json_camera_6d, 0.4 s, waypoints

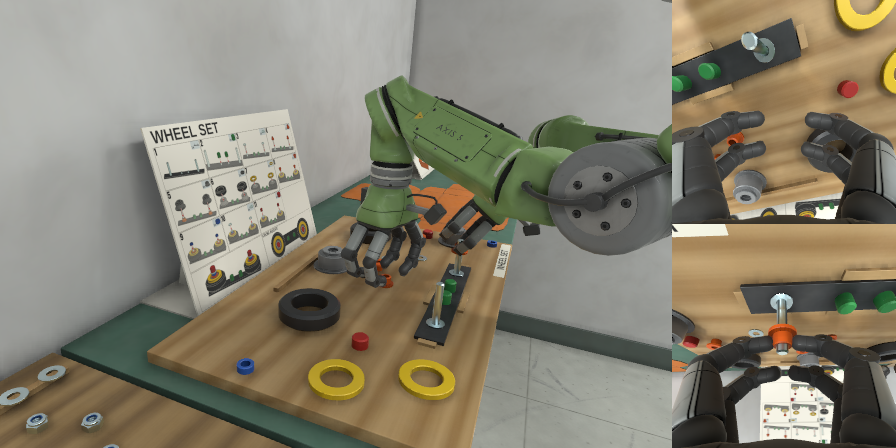R 213 34 850, -59 65 48, -40 28 -87, 16, tips 18 -17 131, 18 15 131, -18 12 130, -18 -12 130. L 73 83 705, -4 94 32, -69 21 -69, 39, tips 18 28 131, 18 -27 131, -18 -27 130, -18 27 130. Base. Camera 387, 4 -94 -33
{"right": {"position": [0.213, 0.034, 0.850], "rotation": [0.702, 0.705, -0.100, -0.404, 0.279, -0.871], "gripper": 0.016, "thumb": [0.018, -0.017, 0.131], "index": [0.018, 0.015, 0.131], "middle": [-0.018, 0.012, 0.130], "ring": [-0.018, -0.012, 0.130]}, "left": {"position": [0.073, 0.083, 0.705], "rotation": [0.723, 0.250, -0.644, -0.690, 0.211, -0.693], "gripper": 0.039, "thumb": [0.018, 0.028, 0.131], "index": [0.018, -0.027, 0.131], "middle": [-0.018, -0.027, 0.130], "ring": [-0.018, 0.027, 0.130]}, "base": [0.000, 0.000, 0.000]}

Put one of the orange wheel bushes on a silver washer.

{"right": {"position": [0.212, 0.073, 0.864], "rotation": [0.703, 0.704, -0.098, -0.402, 0.280, -0.872], "gripper": 0.001, "thumb": [0.018, -0.015, 0.130], "index": [0.018, 0.012, 0.130], "middle": [-0.018, 0.013, 0.130], "ring": [-0.018, -0.014, 0.130]}, "left": {"position": [0.073, 0.083, 0.705], "rotation": [0.723, 0.250, -0.644, -0.690, 0.211, -0.693], "gripper": 0.039, "thumb": [0.018, 0.028, 0.131], "index": [0.018, -0.027, 0.130], "middle": [-0.018, -0.027, 0.130], "ring": [-0.018, 0.027, 0.130]}, "base": [0.000, 0.000, 0.000]}
